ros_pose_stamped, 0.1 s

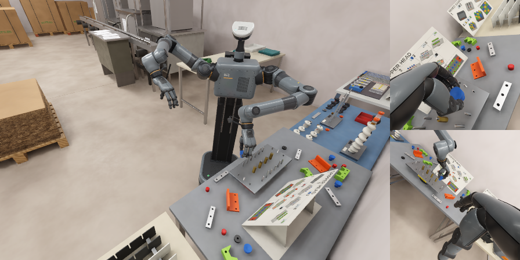R 452 -379 406, 1 1 -100, 58 82 1, 96, tips 17 -13 122, 29 106 123, 6 107 125, -18 107 121. L 571 61 197, -1 -4 -100, -94 -35 2, 22, tips 17 -27 123, 25 -67 124, 6 -65 124, -14 -43 57. Base. Camera 1324 -111 898, -79 -10 -61, -15 99 2
right_pose: {position: {x: 0.4519, y: -0.3792, z: 0.4065}, orientation: {x: 0.302, y: 0.953, z: 0.004, w: 0.004}}
right_gripper: {position: 0.0960}
right_thumb: {thumb_x: 0.0169, thumb_y: -0.0127, thumb_z: 0.1219}
right_index: {index_x: 0.0291, index_y: 0.1060, index_z: 0.1235}
right_middle: {middle_x: 0.0056, middle_y: 0.1069, middle_z: 0.1246}
right_ring: {ring_x: -0.0180, ring_y: 0.1068, ring_z: 0.1211}
left_pose: {position: {x: 0.5707, y: 0.0609, z: 0.1968}, orientation: {x: 0.821, y: -0.571, z: 0.008, w: 0.021}}
left_gripper: {position: 0.0225}
left_thumb: {thumb_x: 0.0170, thumb_y: -0.0267, thumb_z: 0.1234}
left_index: {index_x: 0.0253, index_y: -0.0667, index_z: 0.1244}
left_middle: {middle_x: 0.0056, middle_y: -0.0645, middle_z: 0.1243}
left_ring: {ring_x: -0.0136, ring_y: -0.0430, ring_z: 0.0568}
base: {forward: 0.0000, left: 0.0000, turn_left: 0.000}

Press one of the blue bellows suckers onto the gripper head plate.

right_pose: {position: {x: 0.4522, y: -0.3798, z: 0.4062}, orientation: {x: 0.303, y: 0.953, z: 0.004, w: 0.003}}
right_thumb: {thumb_x: 0.0168, thumb_y: -0.0126, thumb_z: 0.1220}
right_index: {index_x: 0.0291, index_y: 0.1059, index_z: 0.1235}
left_pose: {position: {x: 0.5762, y: 0.1114, z: 0.1927}, orientation: {x: 0.856, y: -0.516, z: 0.009, w: 0.026}}
left_gripper: {position: 0.0074}
left_thumb: {thumb_x: 0.0196, thumb_y: -0.0478, thumb_z: 0.1169}
left_index: {index_x: 0.0244, index_y: -0.0553, index_z: 0.1213}
left_middle: {middle_x: 0.0056, middle_y: -0.0532, middle_z: 0.1194}
left_ring: {ring_x: -0.0135, ring_y: -0.0431, ring_z: 0.0568}
